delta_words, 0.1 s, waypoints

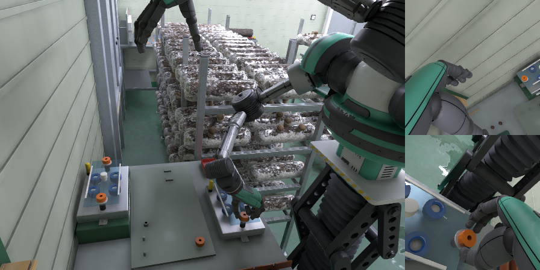R 177 635 639, 0 100 -1, 99 0 14, 31, tips 15 24 124, 23 69 125, 6 70 125, -10 40 66, -22 39 59. L -58 114 578, 0 100 0, 98 0 22, 96, tips 15 12 123, 21 -106 124, 4 -106 125, -13 -107 122, -28 -104 102. Base. Camera 720, 3 48 87, 100 -6 0

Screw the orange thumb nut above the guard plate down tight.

R left 1 tipaway 0 close 7t500506500i500495500m501494500r500500500l501500500 L down 1 near 1 tipaway 0 B501500500
